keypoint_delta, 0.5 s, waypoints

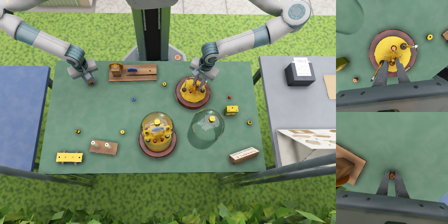R -377 1176 585, 1 100 0, -90 1 -45, 18. L 187 1121 551, -7 99 -10, -83 -1 55, 24. Base. Camera 1189, 3 94 34, 100 -3 0

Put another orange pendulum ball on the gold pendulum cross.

R520479495484499493515499509 L500465499500500501500500501 B500500500
